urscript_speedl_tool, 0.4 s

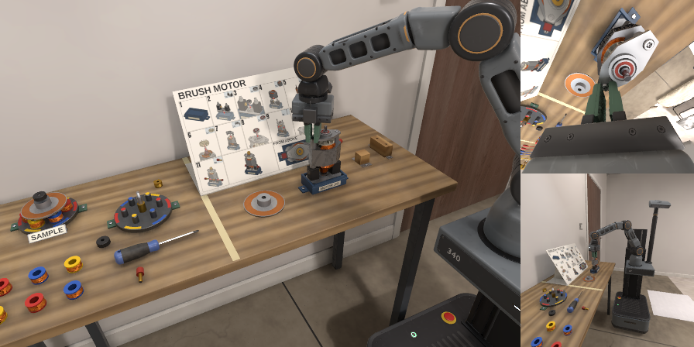R 109 461 854, 2 100 -1, 96 -2 -29, 10. Base. Camera 634, -3 56 83, 100 6 0

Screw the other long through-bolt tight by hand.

speedl(in_tool([0.012, -0.025, 0.000, 0.00, -0.01, 2.10]), a=5)
rq_move(254)
set_base([0.000, 0.000, 0.000])
